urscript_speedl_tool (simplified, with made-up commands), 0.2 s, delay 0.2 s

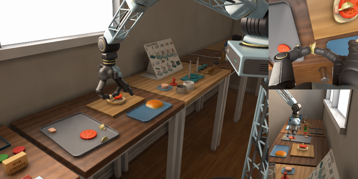R -124 481 1124, -1 100 0, 80 1 60, 11, tips 0 -20 158, 30 115 165, 0 14 160, -30 115 165. Base. Camera 606, 0 36 93, 100 0 0

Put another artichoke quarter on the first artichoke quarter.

speedl(in_tool([0.250, 0.184, 0.039, -0.01, 0.02, 0.14]), a=5)
rq_move(255)
set_thumb([0.000, 0.000, 0.000])
set_index([0.000, 0.000, 0.000])
set_middle([0.000, 0.000, 0.000])
set_ring([0.000, 0.000, 0.000])
set_base([0.000, 0.000, 0.00])
